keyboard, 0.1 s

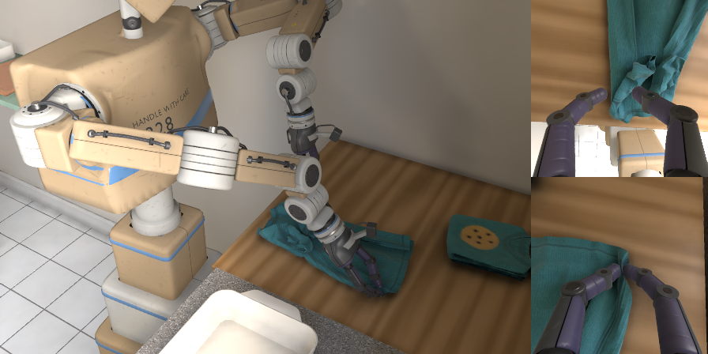R 225 804 741, 62 74 -25, -38 0 -93, 0, tips 0 -5 147, 0 10 148. L 102 714 973, 17 98 -14, -38 -7 -92, 29, tips 0 23 146, 0 -22 147. Base. Camera 1720, 0 58 81, 100 0 0

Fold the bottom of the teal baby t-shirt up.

R> d2 r4 w2
